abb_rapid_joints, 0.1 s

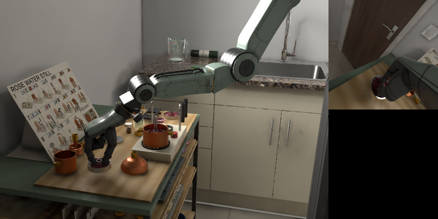R joints -37 26 63 -14 -50 22, 645 393 936, 6 2 -100, 94 33 6, 2, tips 19 42 148, 21 73 150, 9 53 76, -14 51 68. Torso joints 838. Base. Camera 173 1445 1504, 23 -91 -33, -97 -24 1
MoveAbsJ [-36.6,25.8,62.9,-14.2,-50.4,22.4], vmax, fine, tool0;
g_MoveTo 2.5;
Set_thumb [19.2,41.5,148.5];
Set_index [21.0,73.1,150.1];
Set_middle [8.6,53.1,76.3];
Set_ring [-13.6,50.9,68.1];
Set_torso [837.6];
Set_base [0.0,0.0,0.0];

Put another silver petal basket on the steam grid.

MoveAbsJ [-35.1,20.8,74.7,-11.9,-57.0,18.6], vmax, fine, tool0;
g_MoveTo 0.0;
Set_thumb [21.5,60.1,142.0];
Set_index [23.9,55.0,144.0];
Set_middle [8.6,54.1,76.2];
Set_ring [-13.6,51.3,67.3];
